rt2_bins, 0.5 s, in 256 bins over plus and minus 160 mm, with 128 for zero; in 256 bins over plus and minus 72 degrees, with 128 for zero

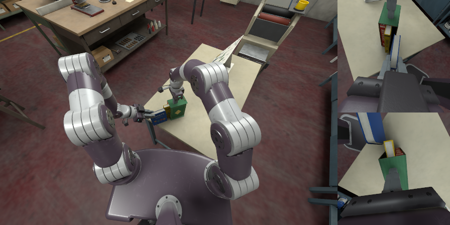R 482 16 969, 0 0 -100, 89 45 -1, 0. L 379 152 957, 35 -68 -65, -89 -45 -1, 20. Base. Camera 9 8 1627, 51 5 -86, 10 -99 0

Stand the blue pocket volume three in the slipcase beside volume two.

0 127 128 126 128 128 128 255 131 120 127 128 128 128 255 128 128 128
